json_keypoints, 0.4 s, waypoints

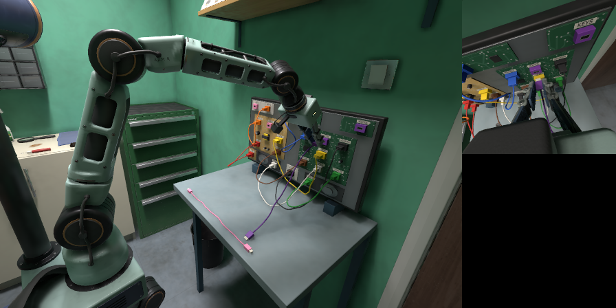R 656 -229 278, 72 -8 -69, -13 -99 -1, 17. Base. Camera -14 -516 488, 65 67 -37, 72 -69 2
{"arm": {"points": [569.5, -219.1, 361.2, 658.0, -211.0, 278.4, 653.3, -247.6, 278.0]}, "base": [0.0, 0.0, 0.000]}

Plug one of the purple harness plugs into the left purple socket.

{"arm": {"points": [581.6, -218.6, 362.7, 668.9, -219.6, 279.8, 666.2, -239.4, 279.6]}}
